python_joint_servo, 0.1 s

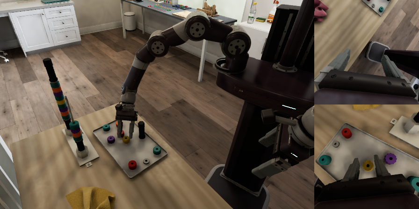R joints 60 70 36 50 63 45 37, 405 -496 50, 54 32 -78, 49 -87 -1, 44. L joints -6 31 -3 117 37 41 77, 420 60 327, -5 -40 -92, -98 -16 12, 94. Torso joints 813. Base. Camera 873 60 763, -63 -49 -60, -61 79 0
right.servo_j([1.039, 1.214, 0.627, 0.868, 1.098, 0.787, 0.653])
right.gripper.move(0.044)
left.servo_j([-0.104, 0.548, -0.052, 2.040, 0.653, 0.722, 1.339])
left.gripper.move(0.094)
torso.move(0.813)
base.move(0.000, 0.000, 0.000)

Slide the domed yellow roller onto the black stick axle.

right.servo_j([1.039, 1.284, 0.611, 0.821, 1.109, 0.780, 0.647])
